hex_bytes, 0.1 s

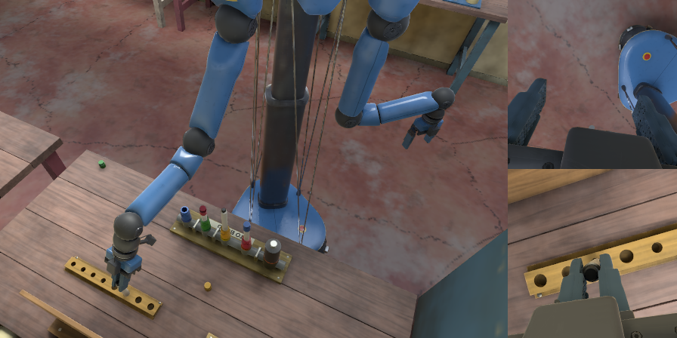R -368 1034 361, -25 88 -39, -85 0 53, 17. L 682 993 929, 0 100 0, -94 0 -33, 94. Base. Camera 1135, 3 79 62, 100 -3 0

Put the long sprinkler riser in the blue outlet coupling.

81A7FF7CF800800800FF9800800800800800800000800800800
